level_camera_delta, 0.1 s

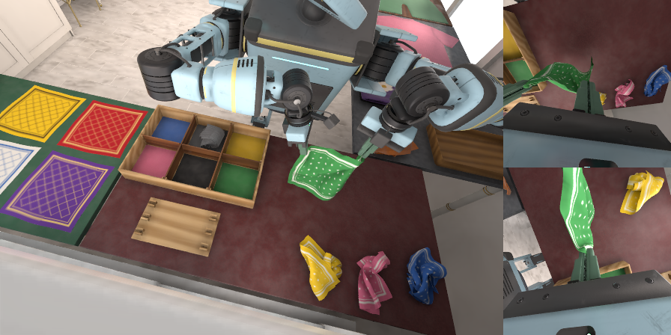R 202 536 388, 35 93 -13, -33 -1 -94, 2. L 352 483 351, -1 100 0, 81 1 -59, 2. Base. Camera 793, 7 86 51, 100 -9 0

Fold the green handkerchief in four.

R498497506503497506499 L503506506500517500499
